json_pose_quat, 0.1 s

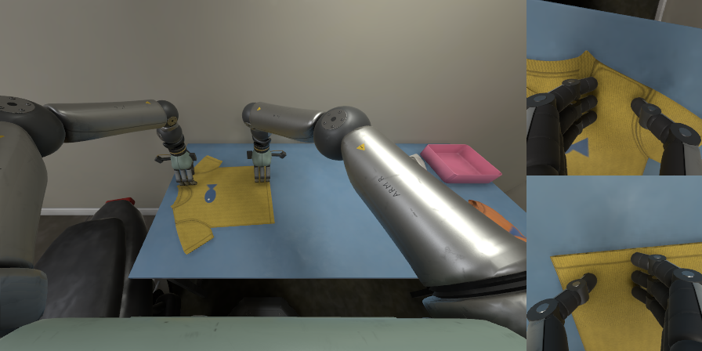R 649 9 19, -1 0 -100, -100 -6 1, 41, tips 0 -30 145, 23 28 147, 0 28 147, -23 28 147. L 631 319 19, -1 0 -100, 100 7 -1, 39, tips 0 29 145, 23 -28 146, 0 -28 146, -23 -28 146. Base. Head 0 49. Camera 133 2 601, 66 0 -75, 0 -100 0
{"right": {"position": [0.649, 0.009, 0.019], "rotation": [0.002, 0.727, -0.686, -0.004], "gripper": 0.041, "thumb": [0.000, -0.030, 0.145], "index": [0.023, 0.028, 0.147], "middle": [0.000, 0.028, 0.147], "ring": [-0.023, 0.028, 0.147]}, "left": {"position": [0.631, 0.319, 0.019], "rotation": [0.005, -0.681, -0.732, 0.001], "gripper": 0.039, "thumb": [0.000, 0.029, 0.145], "index": [0.023, -0.028, 0.146], "middle": [0.000, -0.028, 0.146], "ring": [-0.023, -0.028, 0.146]}, "base": [0.000, 0.000, 0.000], "head": [0.002, 0.849]}

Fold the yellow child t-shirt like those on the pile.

{"right": {"position": [0.649, 0.009, 0.016], "rotation": [0.003, 0.728, -0.686, -0.005], "gripper": 0.031, "thumb": [0.000, -0.021, 0.143], "index": [0.023, 0.024, 0.146], "middle": [0.000, 0.023, 0.146], "ring": [-0.023, 0.023, 0.146]}, "left": {"position": [0.631, 0.318, 0.016], "rotation": [0.007, -0.681, -0.732, 0.003], "gripper": 0.031, "thumb": [0.000, 0.021, 0.143], "index": [0.023, -0.024, 0.145], "middle": [0.000, -0.024, 0.145], "ring": [-0.023, -0.024, 0.145]}, "head": [0.005, 0.850]}
